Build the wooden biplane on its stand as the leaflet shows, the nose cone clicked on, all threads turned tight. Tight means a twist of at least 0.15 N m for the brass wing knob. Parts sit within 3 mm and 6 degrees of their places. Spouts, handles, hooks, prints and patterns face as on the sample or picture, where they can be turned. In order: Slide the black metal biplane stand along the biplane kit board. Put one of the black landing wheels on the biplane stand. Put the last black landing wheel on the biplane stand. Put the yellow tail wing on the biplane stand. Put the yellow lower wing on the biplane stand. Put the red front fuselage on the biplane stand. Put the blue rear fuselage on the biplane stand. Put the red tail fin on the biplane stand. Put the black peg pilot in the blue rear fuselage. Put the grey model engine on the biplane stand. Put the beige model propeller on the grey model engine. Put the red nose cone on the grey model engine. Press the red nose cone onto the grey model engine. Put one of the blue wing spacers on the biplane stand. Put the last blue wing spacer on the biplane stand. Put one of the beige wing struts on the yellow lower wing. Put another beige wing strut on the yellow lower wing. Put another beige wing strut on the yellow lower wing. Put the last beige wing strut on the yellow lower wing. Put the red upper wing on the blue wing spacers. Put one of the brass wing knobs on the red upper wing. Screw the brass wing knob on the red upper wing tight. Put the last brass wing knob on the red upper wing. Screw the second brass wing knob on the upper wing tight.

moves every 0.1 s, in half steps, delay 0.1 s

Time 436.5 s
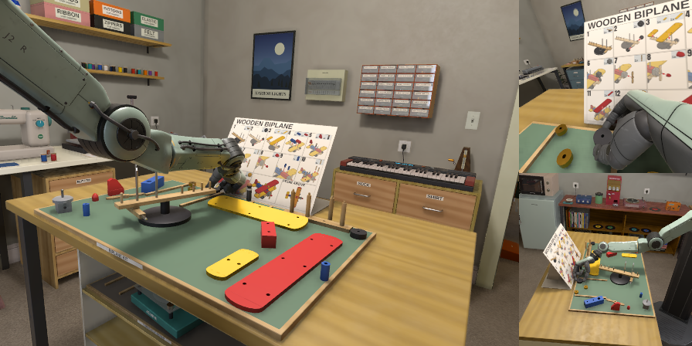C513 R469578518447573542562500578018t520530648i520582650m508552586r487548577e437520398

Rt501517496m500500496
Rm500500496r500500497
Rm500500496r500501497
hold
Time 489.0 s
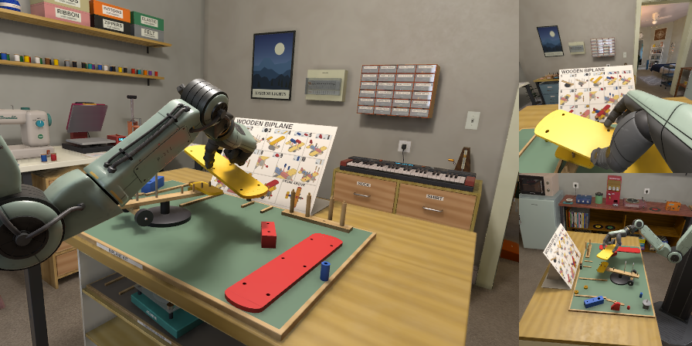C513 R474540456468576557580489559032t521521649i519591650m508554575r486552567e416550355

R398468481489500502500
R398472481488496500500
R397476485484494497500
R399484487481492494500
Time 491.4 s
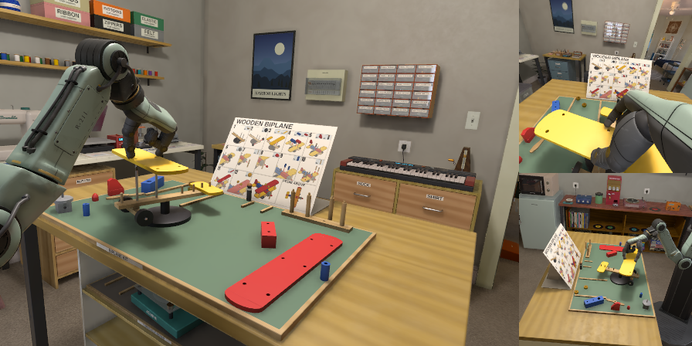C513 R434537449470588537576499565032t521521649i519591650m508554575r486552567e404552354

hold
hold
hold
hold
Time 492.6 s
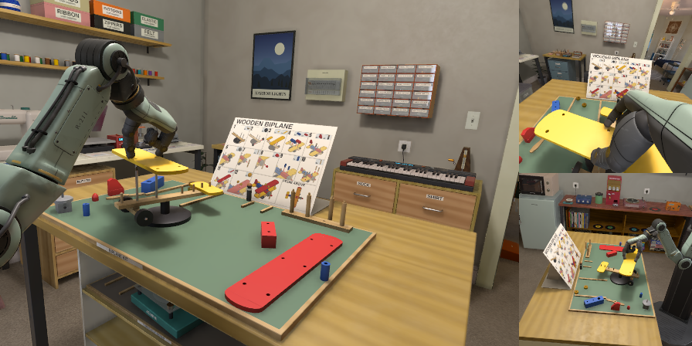C513 R434537449470588537576499565032t521521649i519591650m508554575r486552567e404552354

R500502500
R500506500500498500500
R500506500
R500506498
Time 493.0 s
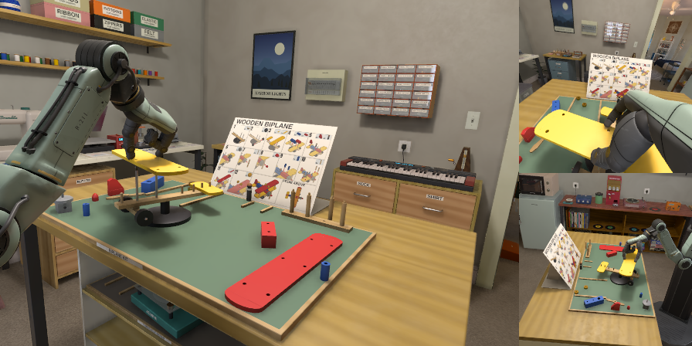C513 R434538449470588536576499565032t521521649i519591650m508554575r486552567e404552353

R500508498
R500508500
R500508500
R500510500
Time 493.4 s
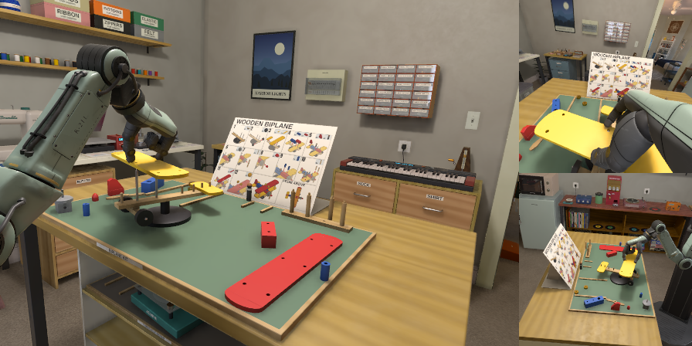C513 R434539449470588536576499565032t521521649i519591650m508554575r486552567e403553352

R500512500
R500512500
R500510500
R500510500
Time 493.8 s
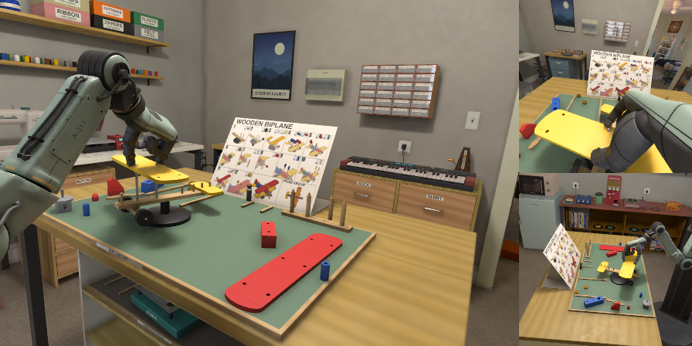C513 R434542449470588536576499565032t521521649i519591650m508554575r486552567e402553350

R500510498
R500510498
R500506500
R500502500
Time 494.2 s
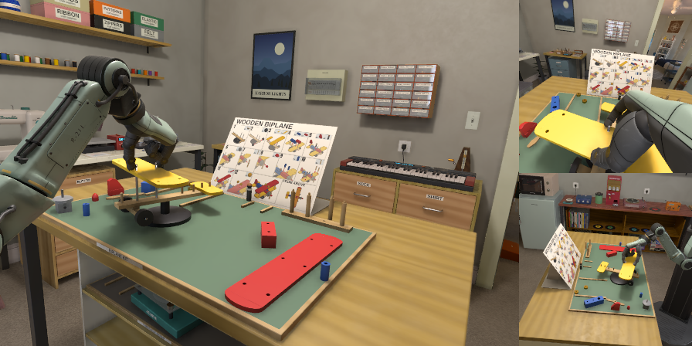C513 R434544449470588536576499565032t521521649i519591650m508554575r486552567e401553348

hold
hold
hold
hold
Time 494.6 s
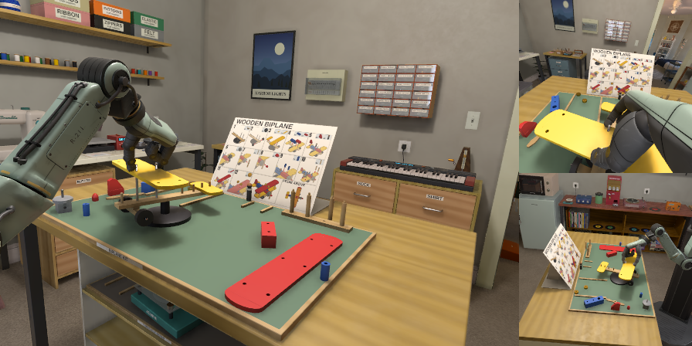C513 R434545449470588536576499565032t521521649i519591650m508554575r486552567e401553348

hold
R500508500500498498500
R500518500
R500528500
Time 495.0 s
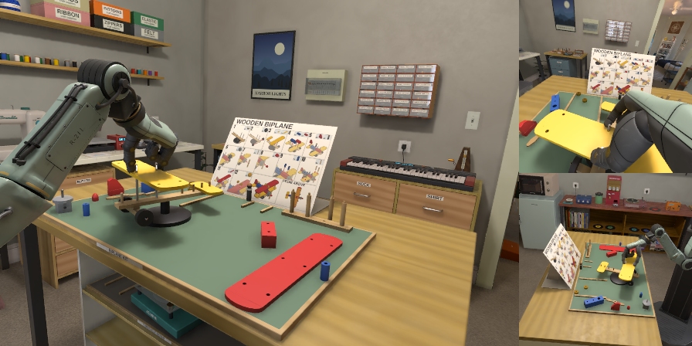C513 R434547449470588536575498566032t521521649i519591650m508554575r486552567e401554347

R500536500
R500540500
R500542500
R500538498
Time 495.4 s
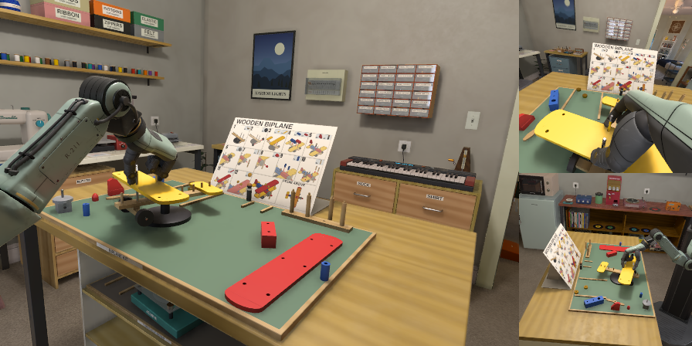C513 R434555449470588536575499566032t521521649i519591650m508554575r486552567e398554341

R500532498
R500524500
R500516500
hold
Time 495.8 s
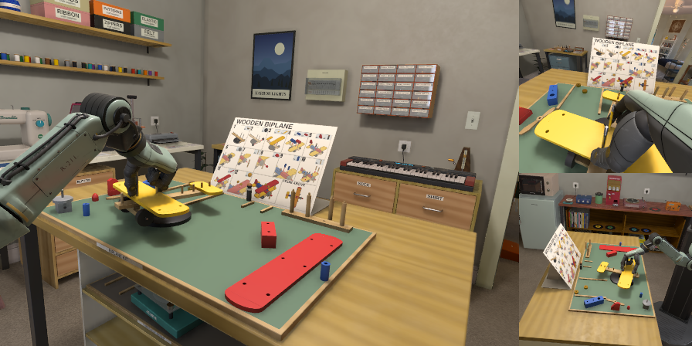C513 R434561449470588536575498566032t521521649i519591650m508554575r486552567e396555338

hold
R500500500
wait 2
Rt502535490i506464490m500500501r500499501
Rt500520496i503479496m500499506r500498505
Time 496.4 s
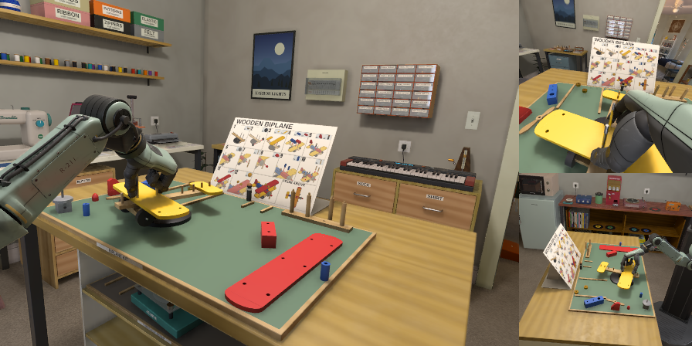C513 R434561449470588536575498566032t521521649i519591650m508554576r486552567e396555338

Rt499503499i501497499m500499507r500497509
Rt499496500i500504500m500498510r500500508
Rt499496500m500499509r500499507
Rt499496500i500504500m500500506
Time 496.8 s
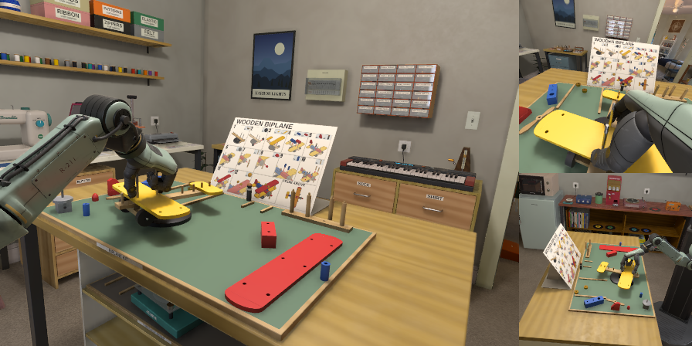C513 R434561449470588536575498566034t520519649i520594650m508551587r486550577e396555338

Rt499496500i500501500r500499503
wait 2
Rt499499499
R500498498
R500496498
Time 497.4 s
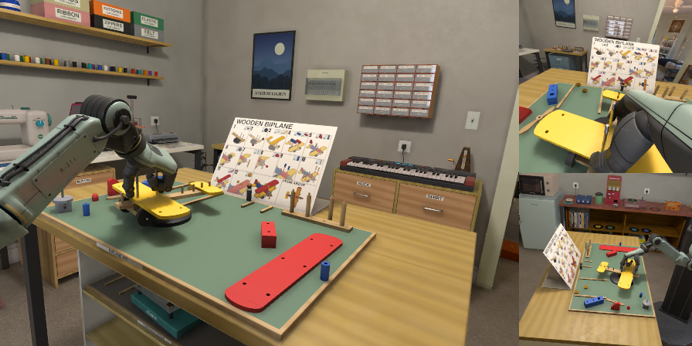C513 R434561449470588536575498566038t520516649i520595650m508552589r486549580e396555338

R502494498t500501500
R505490497
R503492496
R500496498t500501501
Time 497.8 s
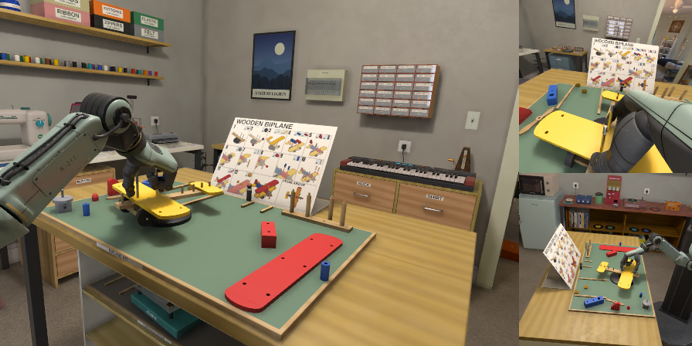C513 R435559448470588536575498566038t519517648i520595650m508552589r486549580e396555339

hold
Rt500501500
hold
R505492497
R508478491
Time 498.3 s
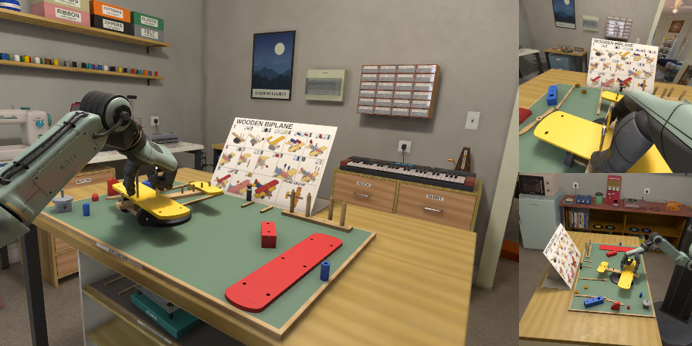C513 R435559448470588536575498566037t519518649i520595650m508552589r486549580e397555339

R515470474
R523472451
R525478444
R519486453
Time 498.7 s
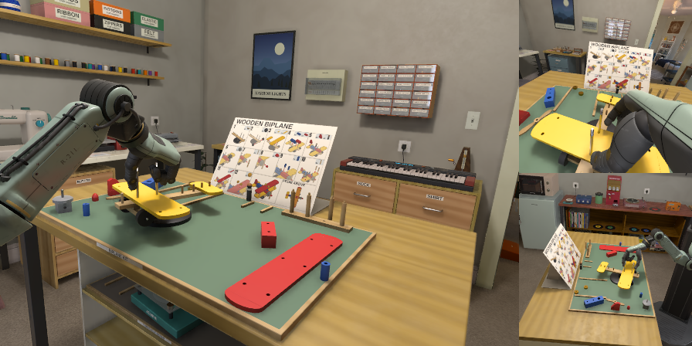C513 R439553440470588537575498566037t519518649i520595650m508552589r486549580e396555337

R511494472
hold
R500500500
hold
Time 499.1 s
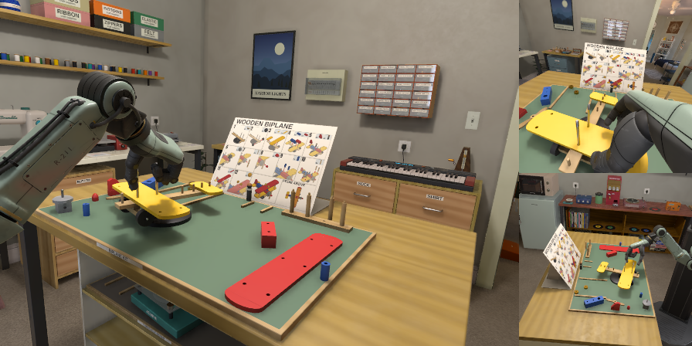C513 R441552435470588536575498566037t519518649i520595650m508552589r486549580e395555336

hold
R500496500
R500484500e500484500
R500468500e498466498
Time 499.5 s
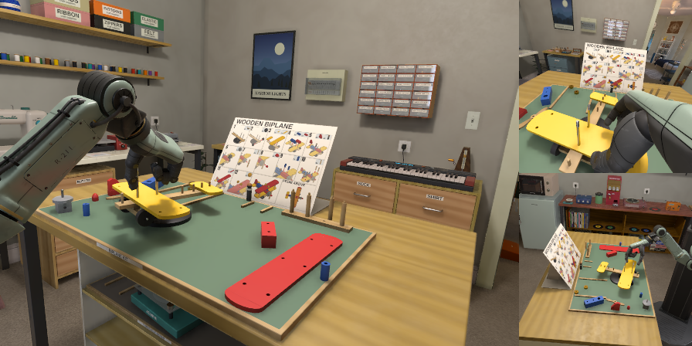C513 R441551435470588536575498566037t519518649i520595650m508552589r486549580e396555336

R500456500e500458500
R500450498e505458505
R500452500e503460505
R500458500e502460502
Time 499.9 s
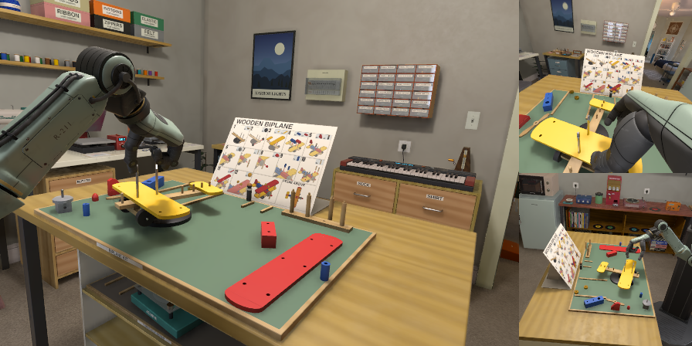C513 R441540435470588536575498566037t519518649i520595650m508552589r486549580e396544337

R500462500e500460500
R500462500e498460498
R498464500e498460498
R498472500e495462493
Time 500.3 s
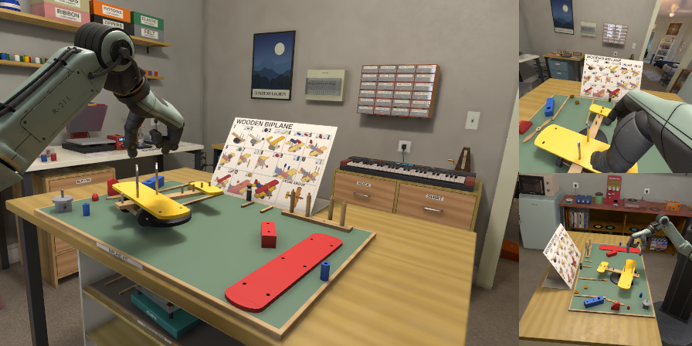C513 R441531435470588536575498566037t519518649i520595650m508552589r486549580e396535337

R500488500e495476493
hold
hold
hold
